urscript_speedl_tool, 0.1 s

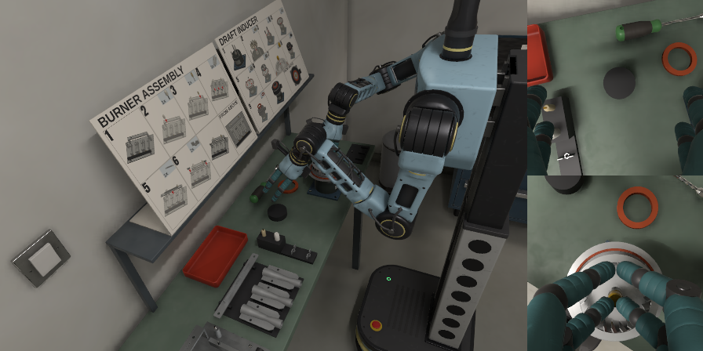R 106 721 995, -34 94 -4, -13 0 99, 0, tips 19 -7 131, 19 9 131, -19 9 131, -19 -9 131. L -29 691 835, -38 87 33, 65 -1 76, 112, tips 19 66 131, 19 -66 131, -19 -66 131, -19 65 131. Base. Camera 876, -8 62 78, 99 13 0

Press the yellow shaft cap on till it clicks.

speedl(in_tool([-0.004, -0.001, 0.015, 0.00, 0.00, 0.00]), a=5) # right
rq_move(255) # right
set_thumb([0.000, -0.006, -0.009]) # right
set_index([0.000, -0.002, -0.019]) # right
set_middle([0.000, -0.004, -0.020]) # right
set_ring([0.000, 0.004, -0.020]) # right
speedl(in_tool([0.000, 0.000, 0.000, 0.00, 0.00, 0.00]), a=5) # left
rq_move(0) # left
set_thumb([0.000, 0.000, 0.000]) # left
set_index([0.000, 0.000, 0.000]) # left
set_middle([0.000, 0.000, 0.000]) # left
set_ring([0.000, 0.000, 0.000]) # left
set_base([0.000, 0.000, 0.00])
